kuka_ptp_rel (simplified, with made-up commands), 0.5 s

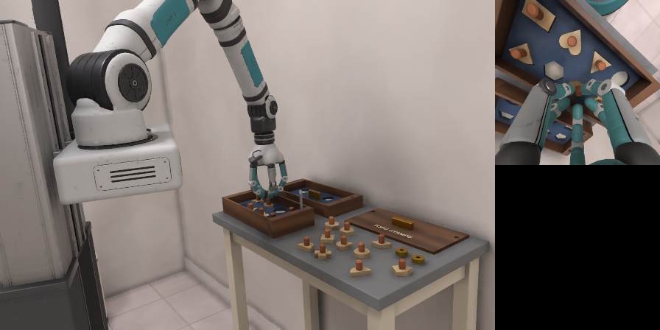R joints -46 47 101 0 31 -46, 433 383 71, 0 0 -100, -3 100 0, 26, tips 0 -22 147, 21 -7 146, 12 17 147, -12 16 146, -20 -7 147. Torso joints 751. Base. Camera 136 -840 463, 19 95 -24, 97 -21 -8

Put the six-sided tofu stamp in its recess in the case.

PTP_REL {A1 8.92, A2 -7.55, A3 3.25, A4 0.03, A5 4.16, A6 5.45}
GRIP(27.5)
SET_little({little_x 0.9, little_y 0.2, little_z -0.2})
